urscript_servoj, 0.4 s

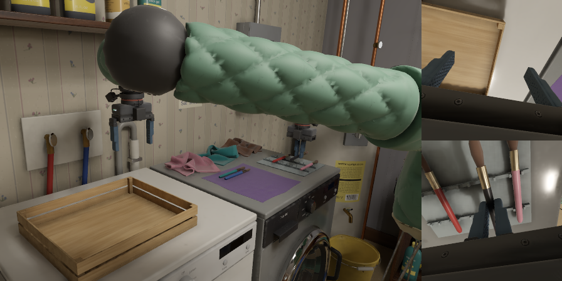R joints 100 61 -112 127 -95 76 -24, 605 -269 58, 0 0 -100, -100 -1 0, 11. L joints 111 56 -113 95 101 -83 36, 819 413 187, 0 0 -100, 0 -100 0, 110. Torso joints 653. Base. Camera 36 944 449, 64 -72 -26, -74 -67 4
servoj([1.7399, 1.0585, -1.9470, 2.2149, -1.6514, 1.3349, -0.4247]) # right
rq_move(230) # right
servoj([1.9302, 0.9795, -1.9790, 1.6525, 1.7562, -1.4463, 0.6216]) # left
rq_move(0) # left
set_torso([0.653])
set_base([0.000, 0.000, 0.0000])

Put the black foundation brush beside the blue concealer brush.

servoj([1.7351, 0.9073, -1.9216, 2.1623, -1.6184, 1.3286, -0.3232]) # right
rq_move(237) # right
set_base([0.000, 0.000, 0.0001])
